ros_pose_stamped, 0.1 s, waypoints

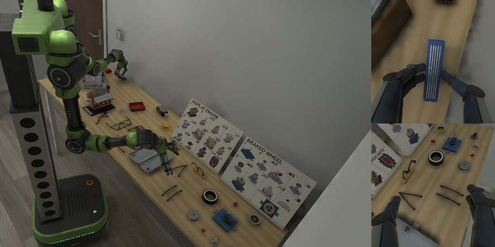R 532 -431 161, 51 -39 -77, -61 -80 0, 126, tips 0 -75 146, 12 74 147, -12 74 147. L 507 722 57, -8 16 -98, 88 47 0, 26, tips 0 22 145, 12 -21 146, -12 -22 146. Base. Camera 63 -1285 1153, 40 69 -60, 91 -39 16
right_pose: {position: {x: 0.5322, y: -0.4306, z: 0.1606}, orientation: {x: 0.890, y: -0.299, z: 0.324, w: 0.111}}
right_gripper: {position: 0.1261}
right_thumb: {thumb_x: 0.0000, thumb_y: -0.0749, thumb_z: 0.1456}
right_index: {index_x: 0.0115, index_y: 0.0737, index_z: 0.1467}
right_middle: {middle_x: -0.0115, middle_y: 0.0737, middle_z: 0.1467}
left_pose: {position: {x: 0.5068, y: 0.7218, z: 0.0568}, orientation: {x: -0.513, y: -0.854, z: -0.046, w: 0.075}}
left_gripper: {position: 0.0261}
left_thumb: {thumb_x: 0.0000, thumb_y: 0.0217, thumb_z: 0.1447}
left_index: {index_x: 0.0115, index_y: -0.0213, index_z: 0.1464}
left_middle: {middle_x: -0.0115, middle_y: -0.0216, middle_z: 0.1462}
base: {forward: 0.0000, left: 0.0000, turn_left: 0.000}

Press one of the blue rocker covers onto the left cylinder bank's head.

right_pose: {position: {x: 0.5324, y: -0.4308, z: 0.1604}, orientation: {x: 0.891, y: -0.300, z: 0.324, w: 0.110}}
right_thumb: {thumb_x: 0.0000, thumb_y: -0.0748, thumb_z: 0.1456}
right_index: {index_x: 0.0115, index_y: 0.0736, index_z: 0.1468}
right_middle: {middle_x: -0.0115, middle_y: 0.0736, middle_z: 0.1468}
left_pose: {position: {x: 0.5072, y: 0.7212, z: 0.0592}, orientation: {x: -0.515, y: -0.853, z: -0.042, w: 0.075}}
left_gripper: {position: 0.0108}
left_thumb: {thumb_x: 0.0000, thumb_y: 0.0116, thumb_z: 0.1416}
left_index: {index_x: 0.0115, index_y: -0.0114, index_z: 0.1433}
left_middle: {middle_x: -0.0115, middle_y: -0.0127, middle_z: 0.1439}
base: {forward: -0.0009, left: -0.0003, turn_left: 0.000}
